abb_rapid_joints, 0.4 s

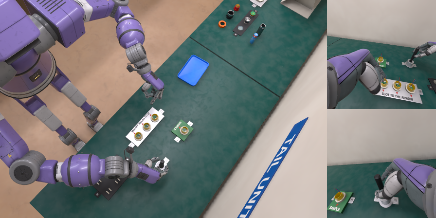R joints 79 16 -66 67 46 -33 71, 657 68 101, 6 71 -70, 100 -9 0, 19, tips 15 23 125, 15 71 126, 6 43 74, -10 41 66. L joints 12 63 -2 129 40 -49 79, 453 247 136, 23 -56 -80, -91 -41 2, 0, tips 21 -44 81, 17 -48 125, 6 -43 75, -10 -40 66. Torso joints 452. Base. Camera 730 -87 1128, -20 32 -93, 78 62 5
T_ROB_R: MoveAbsJ [79.2,16.3,-66.0,67.1,45.7,-32.7,70.5], vmax, fine, tool0;
T_ROB_R: g_MoveTo 19.0;
T_ROB_R: Set_thumb [14.6,23.1,124.7];
T_ROB_R: Set_index [14.8,70.9,125.8];
T_ROB_R: Set_middle [6.5,43.2,74.1];
T_ROB_R: Set_ring [-9.7,40.5,65.7];
T_ROB_L: MoveAbsJ [11.7,63.1,-2.4,129.0,39.8,-49.0,79.2], vmax, fine, tool0;
T_ROB_L: g_MoveTo 0.0;
T_ROB_L: Set_thumb [20.8,-43.9,80.5];
T_ROB_L: Set_index [17.1,-48.3,124.7];
T_ROB_L: Set_middle [6.3,-43.4,74.7];
T_ROB_L: Set_ring [-10.2,-40.3,66.4];
Set_torso [452.2];
Set_base [0.0,0.0,0.0];

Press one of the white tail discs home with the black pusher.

T_ROB_R: g_MoveTo 5.7;
T_ROB_R: Set_thumb [15.2,31.0,124.7];
T_ROB_R: Set_index [15.3,61.6,125.9];
T_ROB_R: Set_middle [6.4,43.3,74.4];
T_ROB_R: Set_ring [-9.7,40.5,65.8];
T_ROB_L: Set_thumb [20.8,-44.0,80.6];
T_ROB_L: Set_index [16.9,-48.3,125.0];
T_ROB_L: Set_middle [6.2,-42.9,75.0];
T_ROB_L: Set_ring [-10.2,-40.4,66.3];
Set_base [0.0,0.1,0.0];
